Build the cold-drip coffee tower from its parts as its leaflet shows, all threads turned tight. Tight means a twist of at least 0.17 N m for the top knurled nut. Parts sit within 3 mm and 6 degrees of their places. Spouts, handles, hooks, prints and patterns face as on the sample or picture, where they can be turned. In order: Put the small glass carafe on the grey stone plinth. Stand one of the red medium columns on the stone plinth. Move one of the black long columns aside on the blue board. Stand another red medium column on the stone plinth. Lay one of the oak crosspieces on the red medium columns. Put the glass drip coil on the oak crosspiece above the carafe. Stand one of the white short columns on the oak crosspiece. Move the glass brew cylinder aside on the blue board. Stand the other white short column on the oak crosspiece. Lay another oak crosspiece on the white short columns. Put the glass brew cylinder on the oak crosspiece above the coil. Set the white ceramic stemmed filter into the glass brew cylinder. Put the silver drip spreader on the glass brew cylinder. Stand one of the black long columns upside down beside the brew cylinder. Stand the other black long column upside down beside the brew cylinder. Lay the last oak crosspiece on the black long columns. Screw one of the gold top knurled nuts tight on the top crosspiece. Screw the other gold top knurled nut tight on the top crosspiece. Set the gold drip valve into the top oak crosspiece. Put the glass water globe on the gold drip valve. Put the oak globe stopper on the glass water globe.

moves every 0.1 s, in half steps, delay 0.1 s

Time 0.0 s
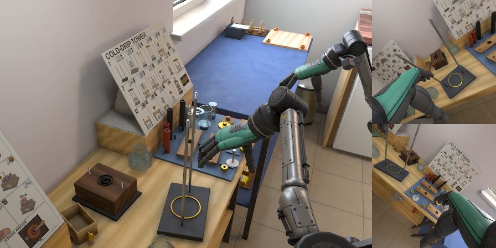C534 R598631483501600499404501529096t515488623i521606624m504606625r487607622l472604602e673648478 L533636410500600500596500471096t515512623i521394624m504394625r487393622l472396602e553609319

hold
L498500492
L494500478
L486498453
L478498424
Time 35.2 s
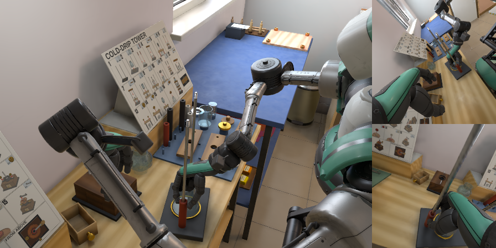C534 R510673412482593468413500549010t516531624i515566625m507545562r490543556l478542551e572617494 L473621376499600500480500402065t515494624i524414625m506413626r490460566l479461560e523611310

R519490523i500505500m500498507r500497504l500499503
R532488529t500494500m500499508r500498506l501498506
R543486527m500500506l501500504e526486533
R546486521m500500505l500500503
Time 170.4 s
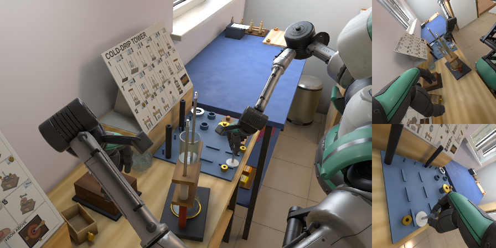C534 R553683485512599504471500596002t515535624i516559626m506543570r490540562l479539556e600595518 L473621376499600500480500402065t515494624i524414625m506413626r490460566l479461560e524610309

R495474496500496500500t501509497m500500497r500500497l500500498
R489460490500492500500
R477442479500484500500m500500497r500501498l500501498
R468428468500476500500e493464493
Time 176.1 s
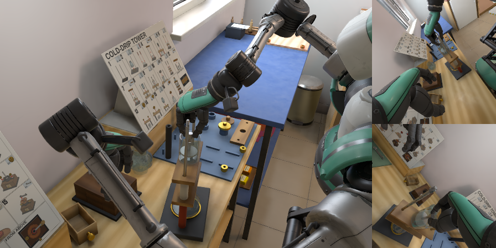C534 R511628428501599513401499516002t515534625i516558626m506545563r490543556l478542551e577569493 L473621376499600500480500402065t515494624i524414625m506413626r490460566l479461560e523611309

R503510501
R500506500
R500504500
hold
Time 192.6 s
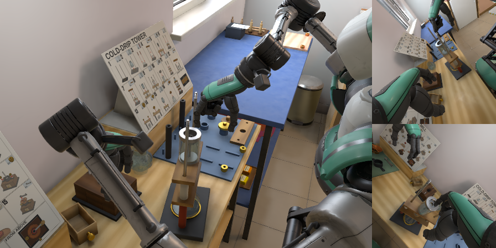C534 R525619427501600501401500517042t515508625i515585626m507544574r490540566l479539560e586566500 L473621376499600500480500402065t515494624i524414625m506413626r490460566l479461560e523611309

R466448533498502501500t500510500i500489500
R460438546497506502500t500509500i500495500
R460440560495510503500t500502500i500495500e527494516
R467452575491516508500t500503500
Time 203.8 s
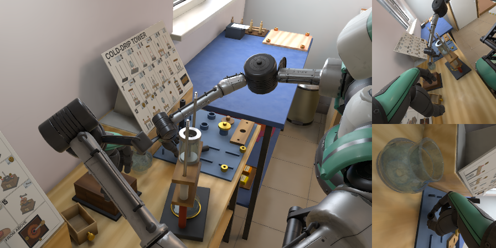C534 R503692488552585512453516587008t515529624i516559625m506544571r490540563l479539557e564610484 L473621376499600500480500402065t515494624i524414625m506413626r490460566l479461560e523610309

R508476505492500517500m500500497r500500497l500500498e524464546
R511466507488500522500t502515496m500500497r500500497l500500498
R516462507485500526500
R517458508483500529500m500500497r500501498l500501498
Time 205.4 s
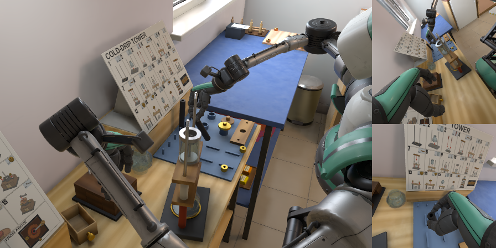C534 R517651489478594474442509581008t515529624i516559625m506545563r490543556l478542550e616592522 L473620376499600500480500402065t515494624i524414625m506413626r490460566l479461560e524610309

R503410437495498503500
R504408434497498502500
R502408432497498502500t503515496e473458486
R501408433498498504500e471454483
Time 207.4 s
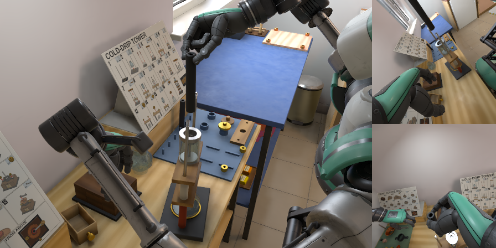C534 R509572416452566442424501565008t516529624i516559625m506545563r490543556l478542550e591561501 L473621376499600500480500402065t515494624i524414625m506413626r490460566l479461560e523610309

R504504483
R503506493
R502504499498500501500
hold
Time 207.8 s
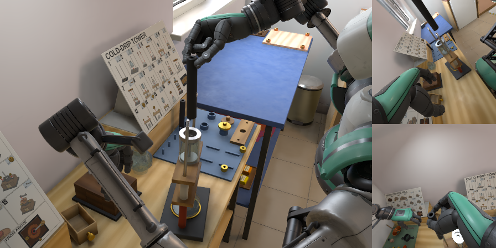C534 R509572412450562440423500564008t517530624i515560626m506545563r490543556l478542550e590561500 L473621376499600500480500402065t515494624i524414625m506413626r490460566l479461560e524610309

hold
Rt501513496i503485495
hold
hold
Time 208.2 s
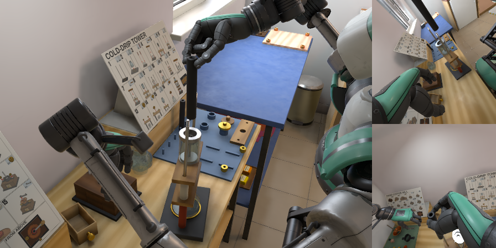C534 R509573413450562439423500564008t517530624i516560626m506545563r490543556l478542550e590561500 L473621376499600500480500402065t515494624i524414625m506413626r490460566l479461560e524610309

R500500500503500501500
R500502500505500504500
R500504500506500506500
R500506500504500507500
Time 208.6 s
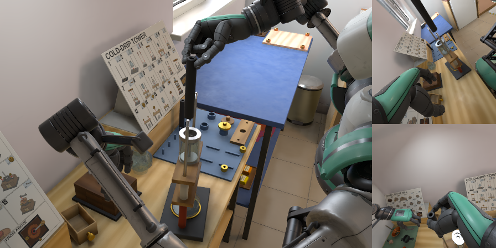C534 R509573413449562441423498564008t517530624i517560626m506545563r490543556l478542550e590561500 L473621376499600500480500402065t515494624i524414625m506413626r490460566l479461560e524610309

R498508501
R498510501501500502500
R500512500
R502516499
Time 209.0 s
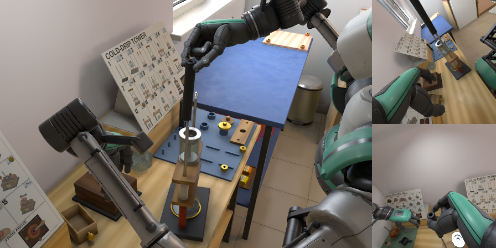C534 R509575413448562442423495563008t517530624i517560626m506545563r490543556l478542550e590562501 L473621376499600500480500402065t515494624i524414625m506413626r490460566l479461560e524610309

R502528499
R500548500e497512507
R498570501e494520509
R500588500e489526509
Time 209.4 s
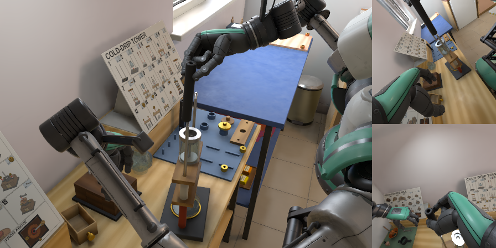C534 R509581413447562442423494563008t519530624i517560626m506545563r490543556l478542550e589563501 L473621376499600500480500402065t515494624i524414625m506413626r490460566l479461560e524610309

R500600500e483534506
R500602500t497513496e480538506
R500602500e480538506
R502598499e480536503
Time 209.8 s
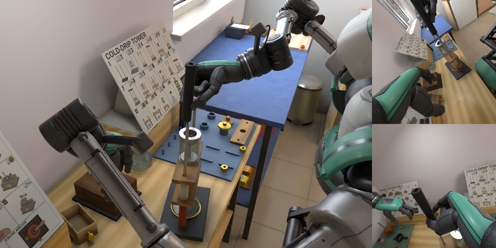C534 R509599413447561442423494564007t518531624i517560626m506545563r490543556l478542550e587569503 L473621376499600500480500402065t515494624i524414625m506413626r490460566l479461560e523611309

R503586498e481534500
R502564499e484532501
R499540498e490516499
R500524500e494510499
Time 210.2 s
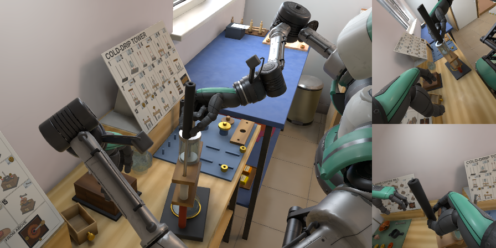C534 R509615413448562441423495563008t515530624i517560626m506545563r490543556l478542550e583576504 L473621376499600500480500402065t515494624i524414625m506413626r490460566l479461560e523610309

R500512500
hold
R499500498
Rt502513496
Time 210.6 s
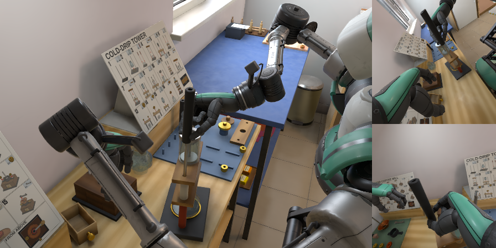C534 R509617413448562441423495563008t515530624i517560626m506545563r490543556l478542550e583578504 L473621376499600500480500402065t515494624i524414625m506413626r490460566l479461560e523610309

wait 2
Rt501507499i501492498
R500498500t499500500i500501500
R500496500t500499500
R499496498t500499500i500501500
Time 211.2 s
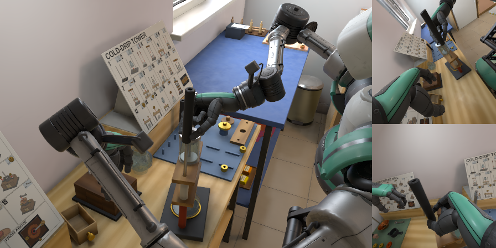C534 R509617413448562441423495563010t515529624i517561626m506545563r490543556l478542550e583578504 L473621376499600500480500402065t515494624i524414625m506413626r490460566l479461560e523610309

R500492500t500498500i500502500
R504488502t500498500i500503500
R508478509t500492500i499510499m500499504r500500503l500498503
R510466513m500499506r500499504l500499503
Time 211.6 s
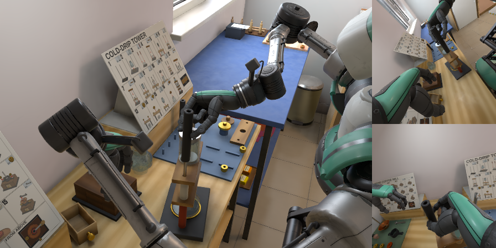C534 R509615413448562441423495563013t515527624i517564626m506545563r490543556l478542551e583577504 L473621376499600500480500402065t515494624i524414625m506413626r490460566l479461560e523610309

R513452518t500496500m500500506r500498507l501498506e530478514
R516444518t500501500i499502500m500500506l501499503e535474514
R516446518t500501500m500499505r500500503l500500502e535476514
R514454515m500499504r500500502l500500502
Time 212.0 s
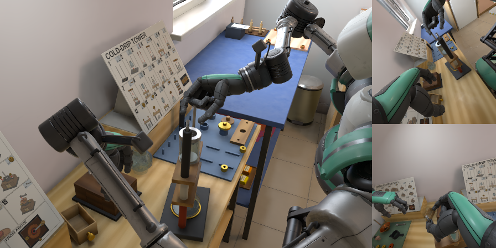C534 R512605417448562442423495563022t515522624i515572625m506544571r490541563l479540556e589573507 L473621376499600500480500402065t515494624i524414625m506413626r490460566l479461560e523610309

R509468511i500499500m500500502r500500502
R504484507
R501494502m500500501r500500502l500500502
hold
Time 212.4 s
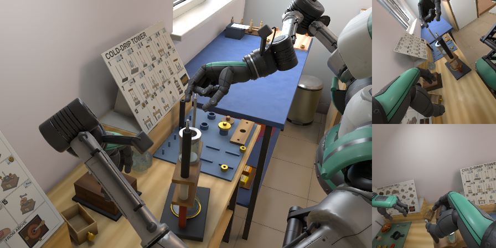C534 R514600419448562442423495563021t515522624i515572626m506543574r490541565l478540558e593571508 L473621376499600500480500402065t515494624i524414625m506413626r490460566l479461560e524610309

hold
hold
R499500510
R498500523
R494498546501504497500l501499500
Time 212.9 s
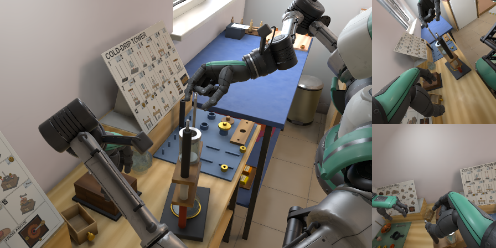C534 R513600420448562442423495563021t515522624i515572626m506543574r490541566l478540559e593571509 L473621376499600500480500402065t515494624i524414625m506413626r490460566l479461560e524610309

R490500567504508495500
R489502587505514492500e548506524
R490504601507518489500
R489506606508520486500
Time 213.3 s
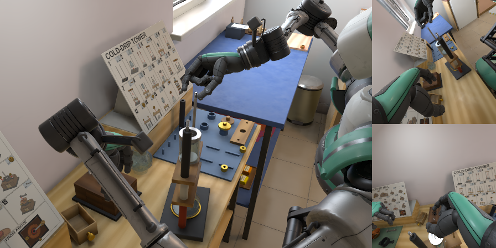C534 R511600435446566447427496569021t515522624i515572626m506543574r490541566l479539559e601574514 L473621376499600500480500402065t515494624i524414625m506413626r490460566l479461560e524610309

R489512606508522486500
R492522604507520489500
R493532601505516490500e542520518
R495544598505512492500
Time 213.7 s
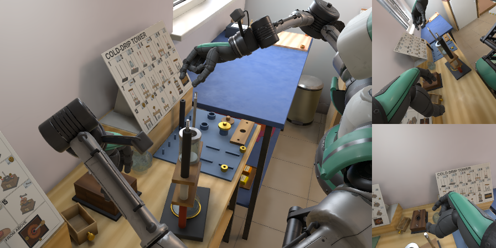C534 R509604457446573458437499578021t515522624i515572626m506543574r490541566l479539559e610577518 L473621376499600500480500402065t515494624i524414625m506413626r490460566l479461560e524610309

R496552595504510495500
R499560593504508495500
R499562593502508496500
R498562591502508496500
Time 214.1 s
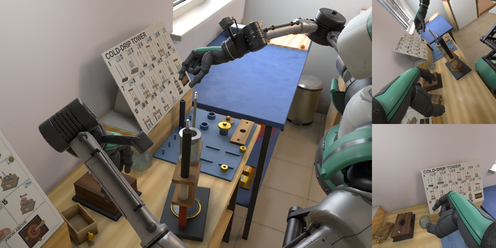C534 R509615477447576463442500582021t515522624i515572626m506543574r490541566l479539559e619584522 L473621376499600500480500402065t515494624i524414625m506413626r490460566l479461560e524610309

R498564591502508496500e531522504
R498564591502508496500
R499562593502508496500
R499562593502506496500
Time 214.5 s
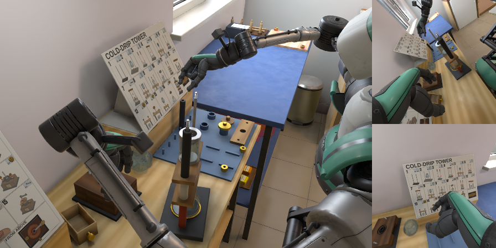C534 R508628496447578466447501585021t515522624i515572626m506543574r490541566l479539559e626590523 L473621376499600500480500402065t515494624i524414625m506413626r490460566l479461560e523610309

R499562593502506496500
R500562590502508496500
R500562590502508496500
R499562588502506496500
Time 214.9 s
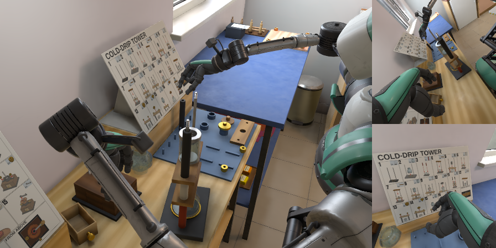C534 R508642515448580469451501587021t515522624i515572626m506543574r490541566l479539559e629594524 L473621376499600500480500402065t515494624i524414625m506413626r490460566l479461560e523610309

R499560585502506496500e488506500
R498556572502506496500
R499548555503506498500
R501540535
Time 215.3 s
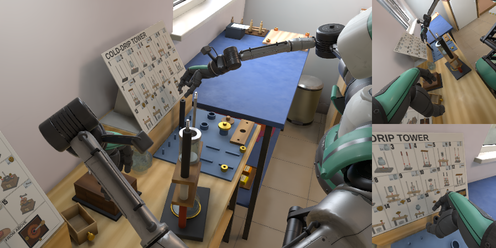C534 R507654532449582472454501589021t515522624i515572626m506543574r490541566l479539559e627596524 L473621376499600500480500402065t515494624i524414625m506413626r490460566l479461560e524610309

R500526519
R500514507
hold
R500500500
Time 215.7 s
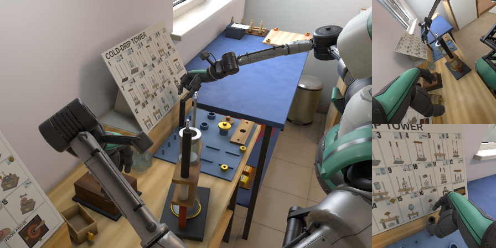C534 R507659535449582474455501589021t515522624i515572626m506543574r490541566l479539559e625598524 L473621376499600500480500402065t515494624i524414625m506413626r490460566l479461560e524610309

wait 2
R502502499
R502506499
R502514499
R499522498499500498500
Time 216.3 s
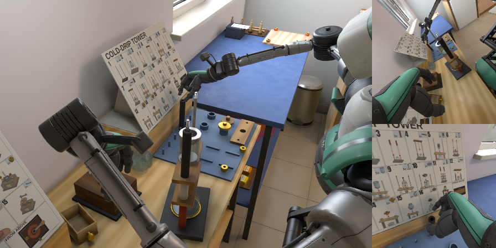C534 R507660535449582474455501589021t515522624i515572626m506543574r490541566l479539559e625598524 L473621376499600500480500402065t515494624i524414625m506413626r490460566l479461560e524610309

R499526498
R500526500
R500518500
R500508500
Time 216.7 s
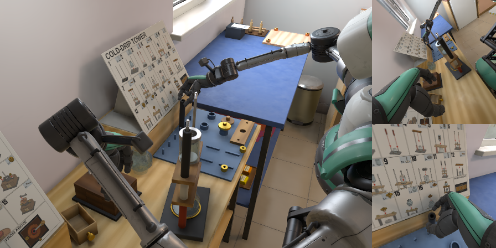C534 R507665535450582473455502589021t515522624i515572626m506543574r490541566l479539559e624599524 L473621376499600500480500402065t515494624i524414625m506413626r490460566l479461560e524610309

hold
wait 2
Rt500504500i500495500
R500502500
Rt500504500i500494500
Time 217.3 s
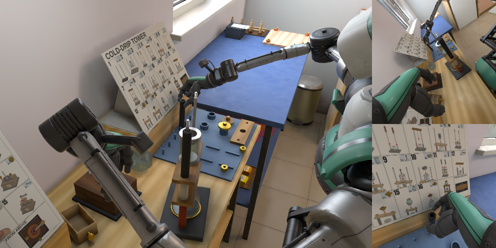C534 R507666535450582473455501589020t515523624i515571626m506543574r490541566l479539559e624600524 L473621376499600500480500402065t515494624i524414625m506413626r490460566l479461560e524610309

Rt500504500i500494500
R502500499t500504500i500494500
Rt500504500i501494500
Rt499504500i500496500
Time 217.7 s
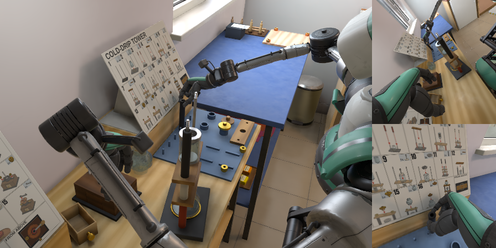C534 R507666535450582473455501589011t515528624i515563626m506543574r490541566l479539559e624600524 L473621376499600500480500402065t515494624i524414625m506413626r490460566l479461560e524610309

Rt500504499i501495498m500500499r500500499
Rt500508498i501491497m500500497r500500497l500501498
Rt501512496i502487495l501500497
Rm500500497r500500497l501500497
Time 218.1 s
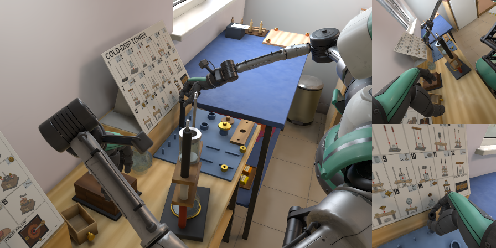C534 R507666535450582473455501589009t515529624i516561625m506543573r490541565l479539559e624600524 L473621376499600500480500402065t515494624i524414625m506413626r490460566l479461560e524610309

R500494500t501513496i502487496m500500497r500500497l501500497
R500488500m500500497r500500497
R500476500t500503500i500497500m500500497r500500497l500500498
R501466497t500504499i500496499m500500497r500500497l500500498
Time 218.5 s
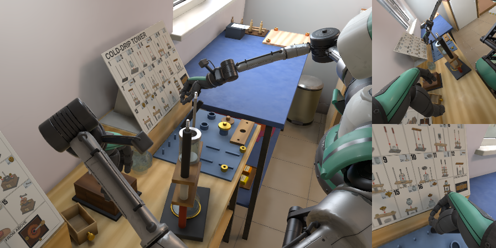C534 R507665535450582473455501589000t516539621i517551622m507543569r490540561l480539555e624600524 L473621376499600500480500402065t515494624i524414625m506413626r490460566l479461560e524610309

R501464497t499496503i499505503m500500506r500500506l499500505
R501478497t499498503i499503503l500500506
Rt500500502i500501502
Rt500505500i500496500
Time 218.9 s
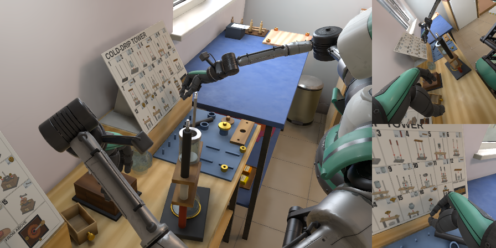C534 R507659535450582473455501589000t515536624i516554625m507543573r491540565l479539558e625598524 L473621376499600500480500402065t515494624i524414625m506413626r490460566l479461560e524610309

Rt500503500i500499500
R500502500502500499500t500494500i499508500
R503504501504500495500t500488500i499514500
R506508501507500489500t500485500i498519500
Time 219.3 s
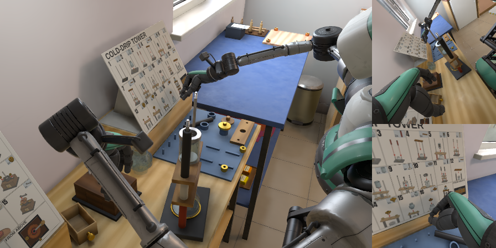C534 R507660535450582474455501589000t515538625i516554626m507543574r491540566l479539560e625598524 L473621376499600500480500402065t515494624i524414625m506413626r490460566l479461560e524610309

R507514503511500484500i499512500
R508522505515500479500
R508526505519498474500i500501499
R509528506521500470500
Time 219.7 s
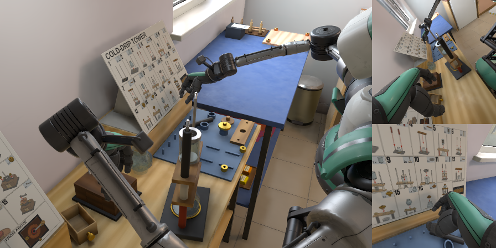C534 R509663535459589480455499589019t515523625i515570626m507544574r491540566l479539560e622598524 L473621376499600500480500402065t515494624i524414625m506413626r490460566l479461560e524610309

R510530505521500470500
R510532505521500470500
R510532505523498469500
R509532504523498469500e453494489
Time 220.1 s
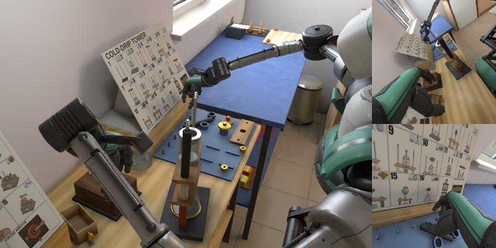C534 R512670537479598494454496589020t515523625i515571625m507544574r491540567l479539560e615598523 L473621376499600500480500402065t515494624i524414625m506413626r490460566l479461560e524610309

R510532505523500469500
R510532505521500470500
R510534505521500470500
R509534504521500470500
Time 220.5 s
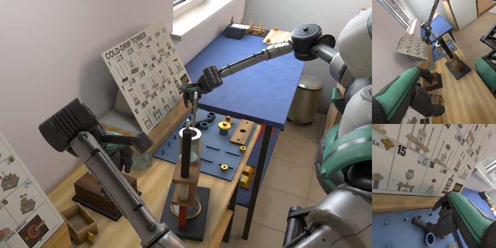C534 R515676539501600510452492587020t515523625i515571625m507544574r491540567l479539560e606597520 L473621376499600500480500402065t515494624i524414625m506413626r490460566l479461560e524610309

R509534504521500470500
R509534504517498475500
R507534503514498482500
R506530501510500486500e472510485
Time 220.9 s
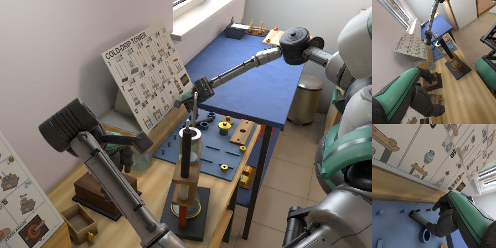C534 R517683541521595524449490586020t515523625i515571625m507544574r491540567l479539560e596600516 L473621376499600500480500402065t515494624i524414625m506413626r490460566l479461560e524610309

R503522501e478504488
R501512502503500498500e490504495
R500506500
R502504499
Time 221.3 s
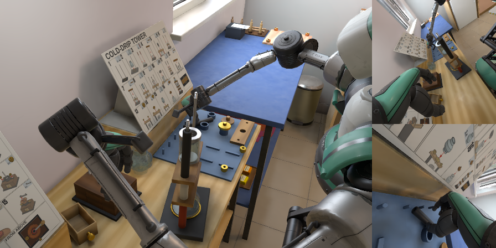C534 R518688541527592529449488585020t515523625i515571625m507544574r491540567l479539560e592602514 L473621376499600500480500402065t515494624i524414625m506413626r490460566l479461560e524610309

hold
hold
R502502499
R502506499
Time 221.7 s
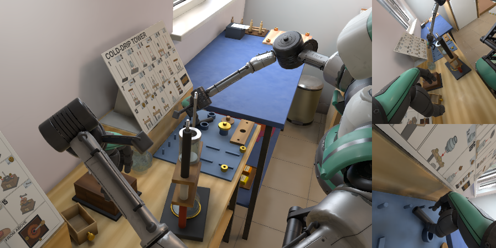C534 R518689541527592529448488585020t515523625i515571625m507544574r491540567l479539560e591602514 L473621376499600500480500402065t515494624i524414625m506413626r490460566l479461560e523610309

R502514499
R501520497
R502524499
R502522499
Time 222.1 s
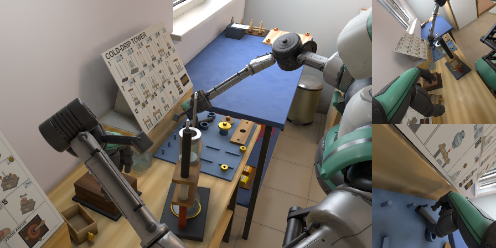C534 R519692541527592529448488585020t515523625i515571625m507544574r491540567l479539560e591603514 L473621376499600500480500402065t515494624i524414625m506413626r490460566l479461560e524610309

R502516499
hold
R500502500
hold
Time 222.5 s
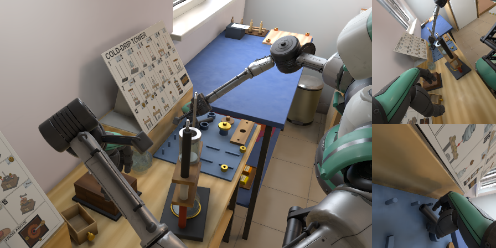C534 R519695541526592529448488585020t515523625i515571625m507544574r491540567l479539560e590605513 L473621376499600500480500402065t515494624i524414625m506413626r490460566l479461560e524610309

hold
R500502500t500504499i500498500
Rt500507500i500496500
Rt501506500i500496500
R501502502t501504500i500496500
Rt501505500i500496500
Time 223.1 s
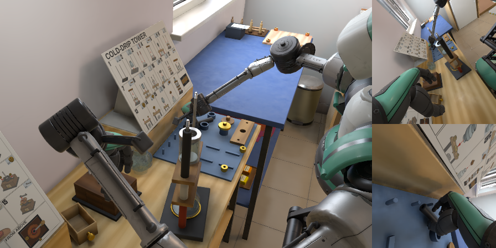C534 R519695541526592529448488585012t514528625i515567625m507544574r491540567l479539560e590606513 L473621376499600500480500402065t515494624i524414625m506413626r490460566l479461560e523610309

Ri500496500
Rt501505500i500496500
R500502500t501501500i500499500
Rt501505499i501496499m500500499r500500499l500500499
Rt501509497i501492497m500500497r500500497l500500497
